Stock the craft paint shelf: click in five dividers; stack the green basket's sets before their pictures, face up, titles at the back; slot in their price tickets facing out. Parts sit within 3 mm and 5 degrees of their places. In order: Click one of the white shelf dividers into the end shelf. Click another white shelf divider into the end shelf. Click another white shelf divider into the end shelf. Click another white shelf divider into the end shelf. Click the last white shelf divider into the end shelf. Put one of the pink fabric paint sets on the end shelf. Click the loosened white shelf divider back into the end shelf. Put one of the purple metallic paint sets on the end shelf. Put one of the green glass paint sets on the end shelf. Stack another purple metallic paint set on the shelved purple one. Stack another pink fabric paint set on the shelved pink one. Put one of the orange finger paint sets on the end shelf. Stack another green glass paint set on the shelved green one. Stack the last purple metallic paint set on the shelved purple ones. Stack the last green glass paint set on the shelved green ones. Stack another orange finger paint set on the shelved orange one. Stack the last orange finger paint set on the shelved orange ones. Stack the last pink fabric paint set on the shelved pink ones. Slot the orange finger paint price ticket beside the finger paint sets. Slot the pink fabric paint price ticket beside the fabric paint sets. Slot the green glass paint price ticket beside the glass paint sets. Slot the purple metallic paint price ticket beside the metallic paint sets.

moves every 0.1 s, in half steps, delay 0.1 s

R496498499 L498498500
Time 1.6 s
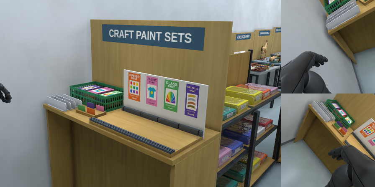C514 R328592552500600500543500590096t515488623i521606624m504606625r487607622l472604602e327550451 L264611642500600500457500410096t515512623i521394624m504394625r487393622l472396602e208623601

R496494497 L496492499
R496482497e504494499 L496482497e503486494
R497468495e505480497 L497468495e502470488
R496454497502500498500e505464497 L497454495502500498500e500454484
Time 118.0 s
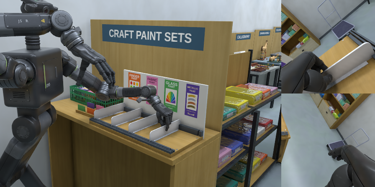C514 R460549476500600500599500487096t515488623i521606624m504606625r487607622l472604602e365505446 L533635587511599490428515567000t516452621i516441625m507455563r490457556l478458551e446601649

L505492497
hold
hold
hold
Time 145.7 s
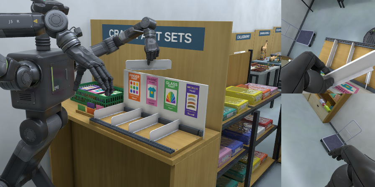C514 R464549455500600500597500476096t515488623i521606624m504606625r487607622l472604602e365505437 L510554637500597526481475595000t516460623i517447626m506455563r490457556l478458551e448535681

B511484520
hold
hold
hold
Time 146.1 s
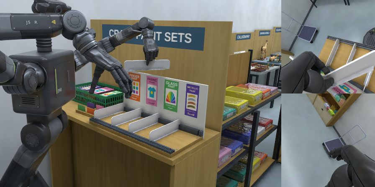C514 R475549451499600500598501482096t515488623i521606624m504606625r487607622l472604602e378505426 L509554636498597526474475593000t516460623i517447626m506455563r490457556l478458551e443536676

hold
hold
hold
hold
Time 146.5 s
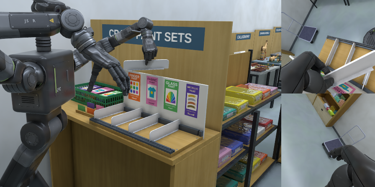C514 R474548453500600500598500482096t515488623i521606624m504606625r487607622l472604602e377506427 L508554638498597525474475593000t516460623i517447626m506455563r490457556l478458551e444535676

hold
hold
L499500490500496500500
L500502472498492500500
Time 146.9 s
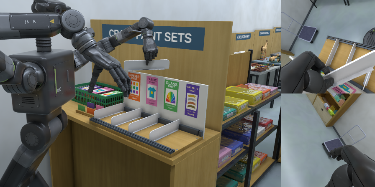C514 R474549452500600500598500482096t515488623i521606624m504606625r487607622l472604602e377506426 L508554637498597526474475593000t516460623i517447626m506455563r490457556l478458551e444535676

L502506442498486498500
L501510415498478498500
L507518392496472497500
L512526381494470497500e534484476
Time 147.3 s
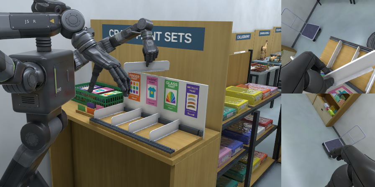C514 R474549453500600500598500482096t515488623i521606624m504606625r487607622l472604602e377506427 L508556627497597524465476591000t516460623i517447626m506455563r490457556l478458551e445535675

L526540382494470497500e541480469
L537552390496474497500
L552566400496478497500
L561576407496480497500
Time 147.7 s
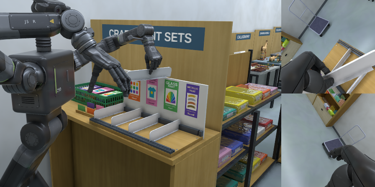C514 R474549452500600500598500482096t515488623i521606624m504606625r487607622l472604602e377506427 L513563604494598521448479583000t516460623i517447626m506455563r490457556l478458551e454531669

L567580410497480495500
L566580412499482496500
L568580416499482496500e564506428
L569584423499480496500i504524488e561514425
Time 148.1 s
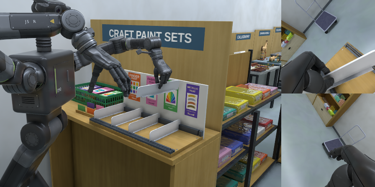C514 R474549452500600500598500482096t515488623i521606624m504606625r487607622l472604602e377506427 L525579586492598519437481575000t516460623i517447626m506455563r490457556l478458551e467532657

L574590433499478496500e557522423
L576594444497478495500e553532422
L581596456497478494500
L579598466499478494500
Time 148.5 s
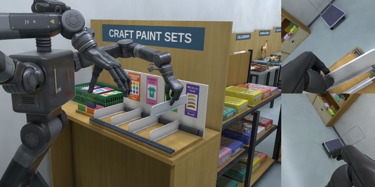C514 R474549452500600500598500482096t515488623i521606624m504606625r487607622l472604602e377506427 L539597571491598516427483566000t516460623i517447625m506455563r490457556l478458551e478536641

L572598473499480496500
L562590478499482496500
L546576486499486496500
L529558494501492496500
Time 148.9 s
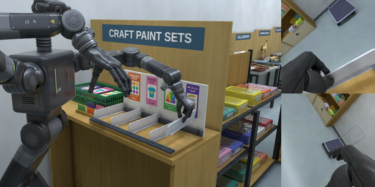C514 R475549452500600500598500482096t515488623i521606624m504606625r487607622l472604602e377506427 L553616564491599514418485556000t516460623i517447625m506455563r490457556l478458551e485547627

L514536500501496496500
L504520503
L499508504
hold
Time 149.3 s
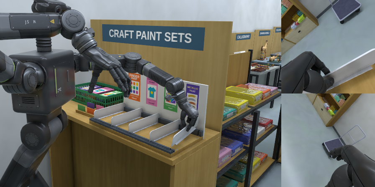C514 R474549452500600500598500482096t515488623i521606624m504606625r487607622l472604602e377506426 L557625563492599513416486552000t516460623i517447625m506455563r490457556l478458551e487552622

hold
hold
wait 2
L497496506e500494502
Le502492498
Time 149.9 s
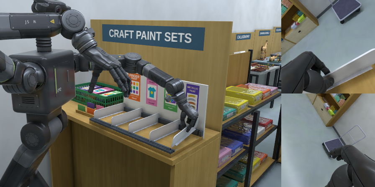C514 R474549452500600500598500482096t515488623i521606624m504606625r487607622l472604602e377506426 L557626563493599514416487552000t516460623i517447625m506455563r490457556l478458551e487553622

hold
hold
L498496502
hold
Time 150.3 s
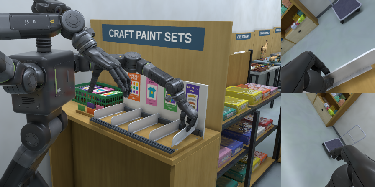C514 R474549452500600500598500482096t515488623i521606624m504606625r487607622l472604602e377506427 L557626563493599514416486552000t516460623i517447625m506455563r490457556l478458551e487552622

L498498502500502500500
L500502502498506502500
L500504502495508503500
L502506500495510503500
L502506502495508503500
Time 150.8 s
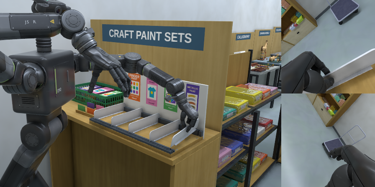C514 R474549452500600500598500482096t515488623i521606624m504606625r487607622l472604602e377506427 L557626563492599513418486555000t516460623i517447625m506455563r490457556l478458551e487553622

L500504502495506503500
L499502504495504503500
L502500502495506503500
L504498501495510503500
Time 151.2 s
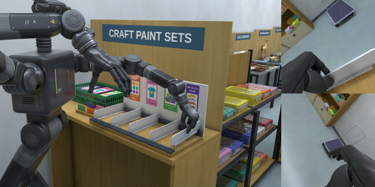C514 R475549452500600500598500482096t515488623i521606624m504606625r487607622l472604602e377506427 L558628563490599510421486559000t516460623i517447625m506455563r490457556l478458551e487555622

L504498499498512502500
L502498498498512502500
L503498496498512502500
L502496498496512501500
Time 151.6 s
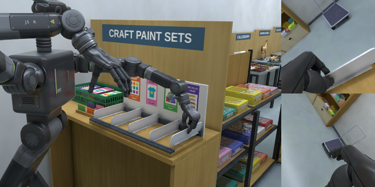C514 R475549452500600500598500482096t515488623i521606624m504606625r487607622l472604602e377506427 L559628563489599509426486565000t516460623i517447625m506455563r490457556l478458551e487558621

L502498500496510499500t503482493
L499500504492506497500
L495502507489500492500
L492504511485498490500
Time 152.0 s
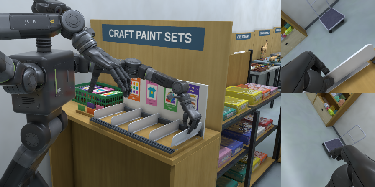C514 R474549452500600500598500482096t515488623i521606624m504606625r487607622l472604602e377506427 L559628562489599507430488571000t516461624i517448625m506455563r490457556l478458551e487560620

L490504513485496488500
L492506513487498490500
L493508509489498492500
L495508507491498493500
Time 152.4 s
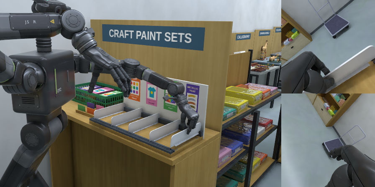C514 R474549452500600500598500482096t515488623i521606624m504606625r487607622l472604602e377506427 L558629564496600498428499570000t516461624i517448625m506455563r490457556l478458551e484562629

L495508509493498493500
L493508509493498495500
L497506508494498497500
L500502502498496498500
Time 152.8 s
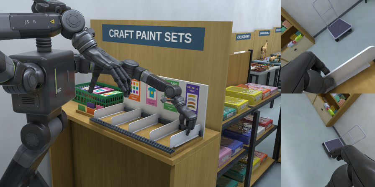C514 R475549452500600500598500482096t515488623i521606624m504606625r487607622l472604602e377506427 L558632565501600492428506569000t516461624i517448625m506455563r490457556l478458551e483564633

L504502499
L505502497500496500500
L506502497500494500500
L505500497e503492492
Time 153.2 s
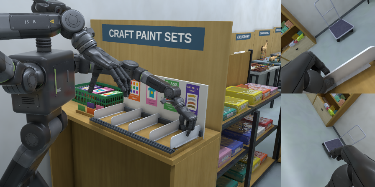C514 R474549452500600500598500482096t515488623i521606624m504606625r487607622l472604602e377506427 L559633564502600491426507567000t516461624i517448625m506455563r490457556l478458551e483564633

L500498500500500498500e503492496
L496500501503502496500
L493502505503504496500
L493500505503504496500
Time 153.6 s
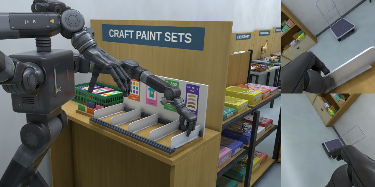C514 R474549452500600500598500482096t515488623i521606624m504606625r487607622l472604602e377505427 L559633564503600492426507566000t516461624i517449625m506455563r490457556l478458551e483563632

hold
Lt502480492
hold
hold
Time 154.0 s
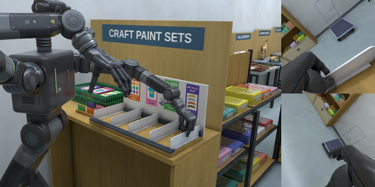C514 R474549452500600500598500482096t515488623i521606624m504606625r487607622l472604602e377505426 L558633565504600493427508568000t516461624i517448625m506455563r490457556l478458551e483563633

L496500501t503475489i506528485
L496504501502500498500t506460476i510541469m500501501r500500501
L496508501t508452465i513548457
L498512502i514549456
L498516502i514550454
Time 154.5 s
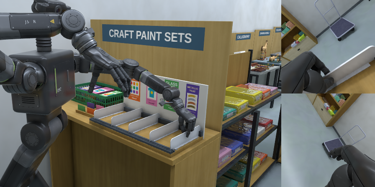C514 R474549452500600500598500482096t515488623i521606624m504606625r487607622l472604602e377506426 L558634565505600494427508568000t516459623i516447625m506455563r490457556l478458551e483563633

L500520502t508457468i514552453m500499499r500500499
L500526500t508458470
L502530500
L502534500t509456466i514552457
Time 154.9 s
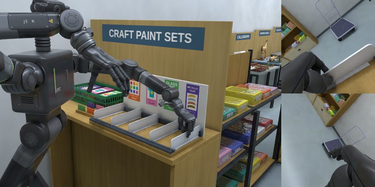C514 R473549452500600500598500482096t515488623i521606624m504606625r487607622l472604602e377505426 L558634565506600493427509567000t516456621i516444625m506455563r490457556l478458551e483564633

L502540500
hold
L502536500
L502524500
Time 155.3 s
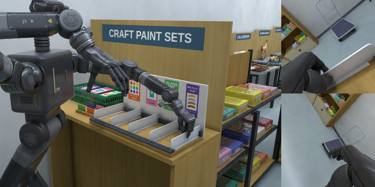C514 R473548452500600500598500482096t515488623i521606624m504606625r487607622l472604602e378505427 L558635565507600493427510567000t516456621i516444625m506454563r490457556l478458551e483565632

L502510500
L502502500
L502496498
L502494498
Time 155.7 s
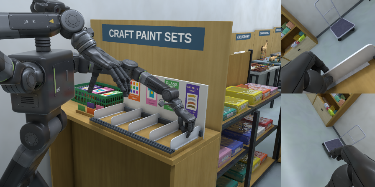C514 R474549452500600500598500482096t515488623i521606624m504606625r487607622l472604602e378505427 L557635565505600494427508568000t516456622i516444625m506454563r490457556l478458551e483564633

hold
hold
L500498500
hold
hold
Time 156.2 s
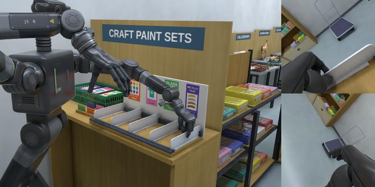C514 R474549452500600500598500482096t515488623i521606624m504606625r487607622l472604602e377505426 L557634565505600494427507568000t516455621i516444625m506454563r490457556l478458551e482564633

hold
L500498500
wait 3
Lt508458467i514554456
Lt503476487i506533484
L502496498t501500500i500501500
L504496499t500501500i500499500
Lt500500499i499497500
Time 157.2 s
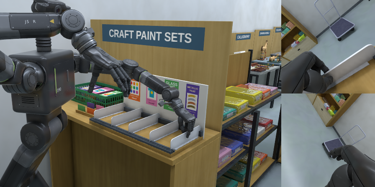C514 R474549452500600500598500482096t515488623i521606624m504606625r487607622l472604602e377505426 L557634565505600494427508568000t516457622i516444626m506455563r490457556l478458551e482563633

Lt500499499i499497500
L500496500t500500499i499496500
Lt500507501i500495500m500502503r500501504l501502502
Lt500510501m500501504l501502503
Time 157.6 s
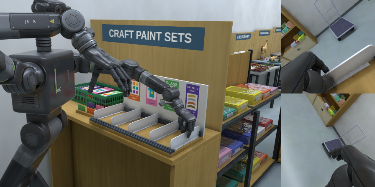C514 R474549452500600500598500482096t515488623i521606624m504606625r487607622l472604602e377505426 L558634565505600494427507568000t516460622i516441626m506454563r490457556l478458551e483564633

Lt500510502i500498500m500501507r500502507l501502506
Lt499505501m500500504l500500504
Lm500502505r500499503l500500502
Lm500501504r500500502l500500502
